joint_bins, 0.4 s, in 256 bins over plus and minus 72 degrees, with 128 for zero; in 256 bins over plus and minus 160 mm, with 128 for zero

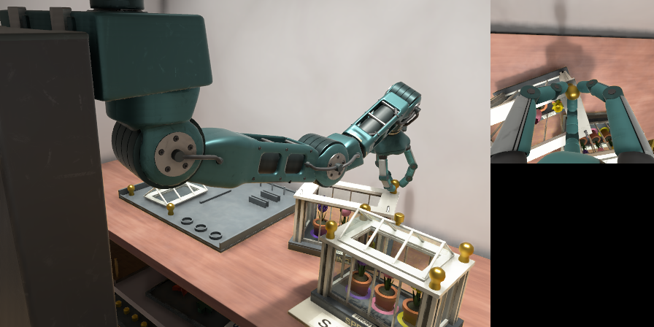R joints 15 70 49 30 -92 110, 723 -142 183, 19 -21 -96, -55 -83 7, 19, tips 0 -17 152, 15 9 152, -16 9 152. Torso joints 588. Base. Camera -274 -434 573, 74 58 -34, 62 -78 2

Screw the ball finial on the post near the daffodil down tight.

119 130 123 87 148 187 5 128 132 126 124 125 125 132 126 125 128 128 128 128
